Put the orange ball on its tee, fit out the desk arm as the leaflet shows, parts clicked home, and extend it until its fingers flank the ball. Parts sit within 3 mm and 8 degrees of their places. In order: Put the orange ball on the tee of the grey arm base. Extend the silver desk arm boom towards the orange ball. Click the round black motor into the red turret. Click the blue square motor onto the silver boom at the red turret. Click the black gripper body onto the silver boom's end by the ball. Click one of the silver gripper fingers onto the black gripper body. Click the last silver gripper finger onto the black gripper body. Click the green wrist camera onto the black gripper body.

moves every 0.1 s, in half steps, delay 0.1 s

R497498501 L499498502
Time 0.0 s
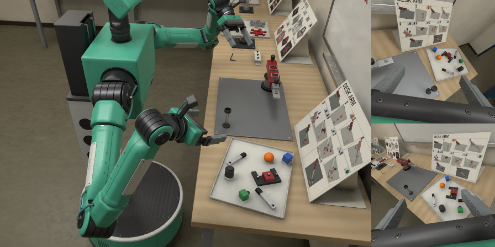C539 R519647431569543558560512421110e437704391 L560646559543559432430474433110e532683657

B497497496
R498498504 B490490485
B480481471
B470473459
B462467449
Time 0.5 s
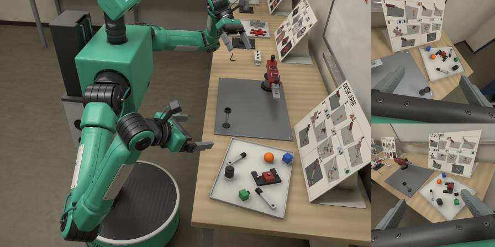C539 R506646421572544554555512417110e425704387 L555647547539559429426474438110e532683648

B457463442
B455461437
L498500504 B455462438
B459465443
B464469450
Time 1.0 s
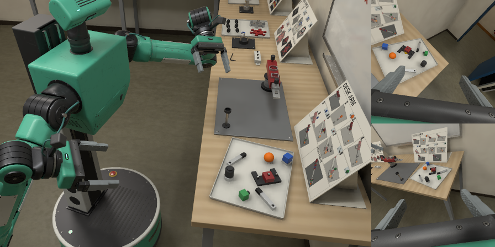C539 R449647389582543537535512407110e365704375 L525646501522559423414475456110e526683607

B472475461
B482483474
B492493488
hold
hold
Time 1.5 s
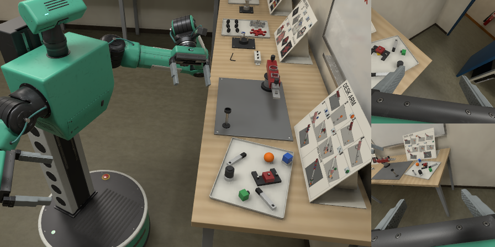C539 R421647380586543528525512404110e330703374 L508646483514559421410475465110e519683585

hold
hold
hold
hold
hold
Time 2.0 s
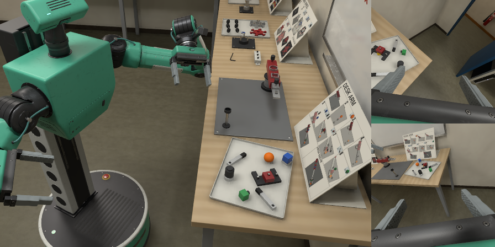C539 R421647380586543528525512404110e330704375 L509646483514559421410474465110e519683584

L523520503503498499460
L546542502508498498460
L567558502511496497460
L578566503511496497475
L580572502511496497500
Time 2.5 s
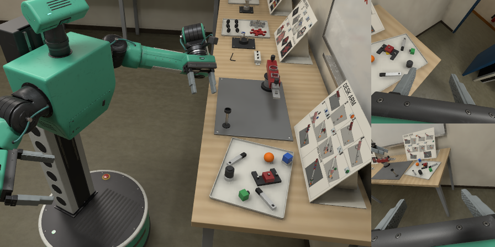C539 R421647380586543528525512404110e330704375 L520656483517564425410478462060e518686588

L580572502512494495500
L580572502514494496500
L580570502513496498500
L580570502513496498500
L580570502514494496500
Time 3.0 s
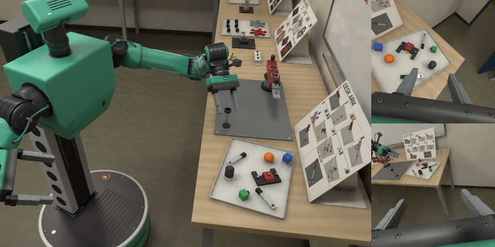C539 R421647380586543528525512404110e330704375 L543677483521572434411485456060e515692591

L580568502512494495500
L580568502511494497500
L580568502513494498500
L579568501514496496500
L580568502514496496500
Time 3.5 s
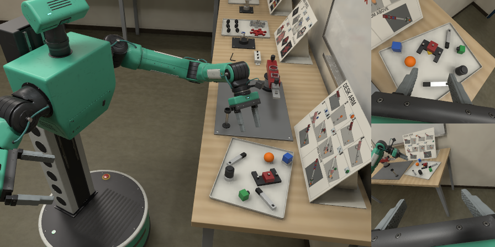C539 R421647380586543528525512404110e330704375 L565697483525579444413493451060e515694588

L579566501513494498500
L565554501510494499500
L547538501506496497500
L526520503504498497500
hold
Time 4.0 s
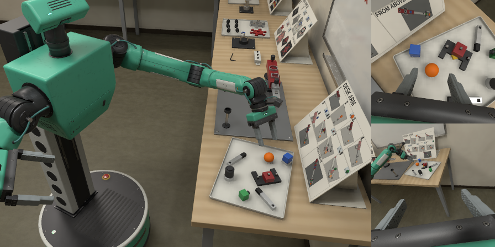C539 R421647380586543528525512404110e330704375 L583712483528584453415500448060e516695581

hold
hold
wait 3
L499496502
hold
hold
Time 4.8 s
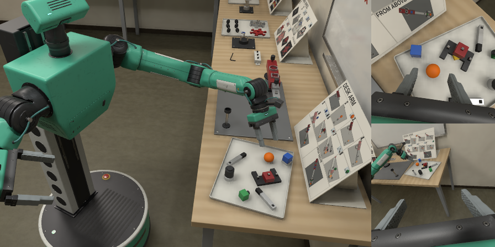C539 R421647380586543528525512404110e330704375 L583712483529584453415500447060e516694580

hold
L503520490
L508546481
L510560478
L508560481
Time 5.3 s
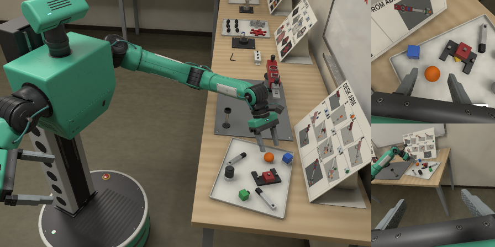C539 R421647380586543528525512404110e330704375 L585721479528584453415500448060e516697577

L504552488
L501542498
L499524502
hold
hold
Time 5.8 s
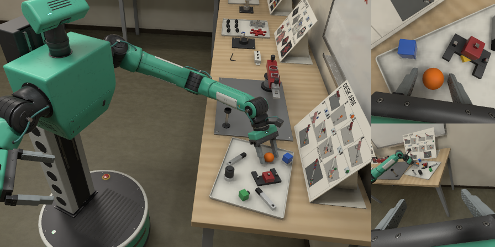C539 R421647380586543528525512404110e330704375 L585730478529584453415500447060e514701575

L499498502500500500460
L499498502500500500460
L499498502500500500460
L499496502500500500461
hold
hold
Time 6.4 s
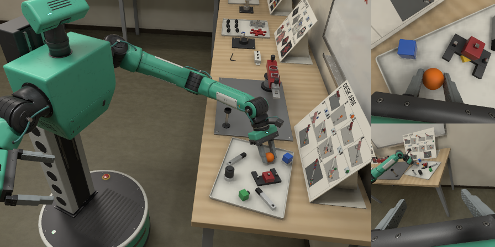C539 R421647380586543528525512404110e330704375 L585730478528584454415500447038e514701575

hold
L498468504e502496496
L493438508
L480424528
L465424552
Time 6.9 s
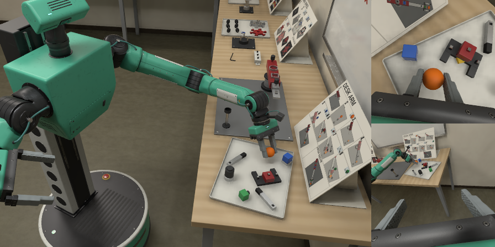C539 R421647380586543528525512404110e330704375 L584720480529584454415500447038e515698578

L455436571500502500500
L447452581
L444464588499502502500
L443472590
L440476590
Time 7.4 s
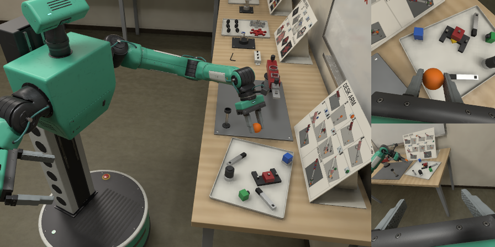C539 R421647380586543528525512404110e330704375 L571707499529583453414501448038e512695596

L441478589501502503500
L440480590
L440480590499502502500
L441480593
L443484590499502502500
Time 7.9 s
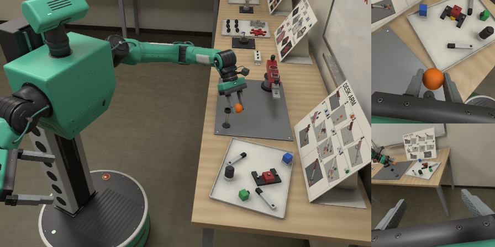C539 R421647380586543528525512404110e330704375 L556701523528583453414500449038e501688623

L450494575
L462504557
L478504532
hold
hold
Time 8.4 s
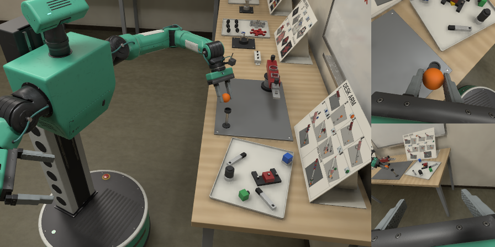C539 R421646381586543528525512404110e330704374 L546700537527584452413500450038e487674642

L499498502
L500500500
L505506487
L511512472
L512518470
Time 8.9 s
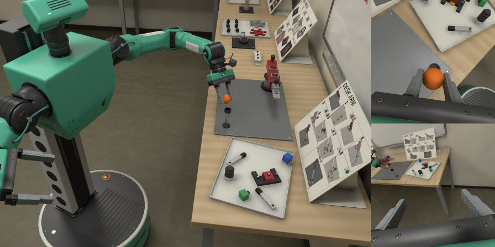C539 R421646381586543528525512404110e330704374 L547701535527584452413500450038e488676641

L509520475
L502520488
L500518496
L498512499
hold
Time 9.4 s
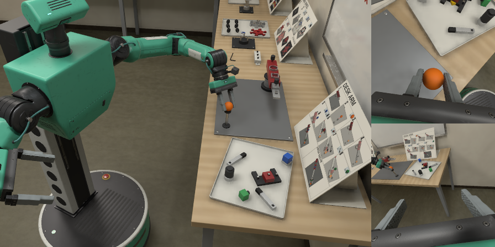C539 R421646381586543528525512404110e330704374 L549706531527583452413500450038e491682636

hold
L499504502500500500516
hold
hold
hold
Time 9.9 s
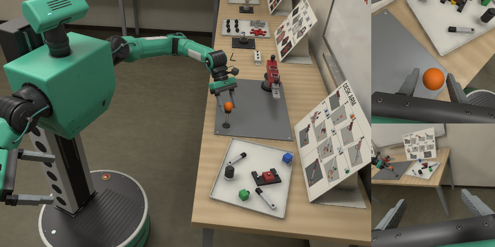C539 R422647380586544528525512404110e330704374 L549707531527583452413500450054e491683636

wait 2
L499466502
L503436504
L520422518500494500500
L541426538500488500500
L561444556498484499500
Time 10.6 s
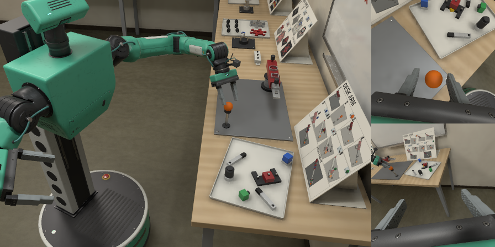C539 R421647380586543528525512404110e330704374 L552694533529583453415500447054e493679635

L573466567498480499500
L579480572498480499500
L579490572499482497500
L581496573499482497500
L581498573499484497500
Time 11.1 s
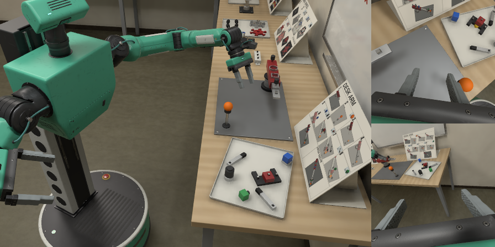C539 R421647381586543528525512404110e330704374 L571687550536583457424499435054e493676637

L579498572499486497500
L579498572499486497500
L579498572501484498500
L576498570501484498500
L563498556499488497500
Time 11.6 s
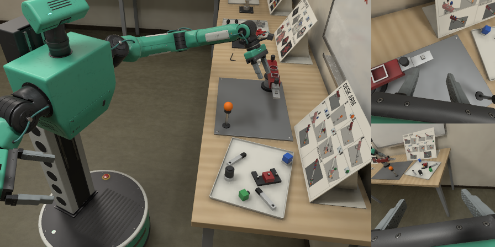C539 R421646381586544528525512404110e330704374 L596687571543582463435499424054e497677632

L549498544501490498500
L526498523501494498500
L508498507
hold
hold
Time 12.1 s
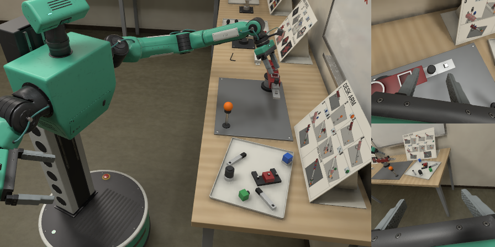C539 R421646381586544528525512404110e330704374 L605687579546581465440500420054e499677629

hold
L497498501
L504506497500500500494
L515522490
L522538485
L522546485
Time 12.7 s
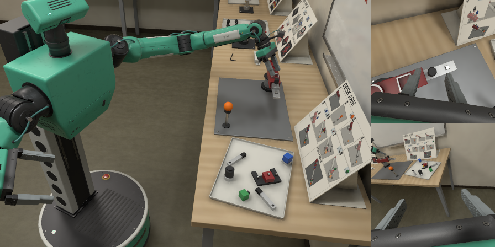C539 R421646381586543528525512404110e330704374 L607691578546581465440500420048e500678628

L515544490
L505540496
L500526500
L499510502
L497500501
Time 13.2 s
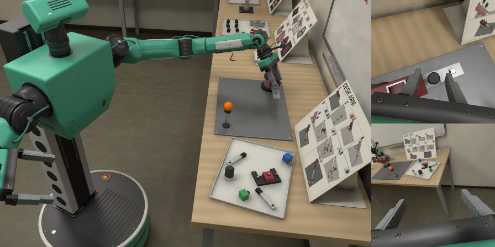C539 R421646381586544528525512404110e330704374 L610701576546582465440500420048e501682625

hold
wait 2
L499498502501500498460
L499498502501500498460
L498498499500500500460
L497498501500500500477
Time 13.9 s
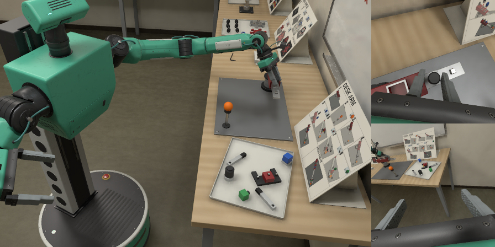C539 R422647381586544528525512404110e330704374 L610701576547581465440500420023e501682626

hold
L489498503500508500500
L477498506500518500500
L466498509500526500500
L458498514499532502500
